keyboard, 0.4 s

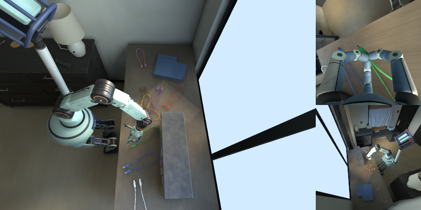R -148 1159 276, -45 81 -39, 60 59 53, 2, tips 0 -8 129, 8 2 133, -9 2 133. Base. Camera 1208, 4 89 45, 100 -5 0

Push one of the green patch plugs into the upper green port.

> a1 r100 s20 k3 q14 j2 x2 index -1 -1 -1 middle 1 -1 -1
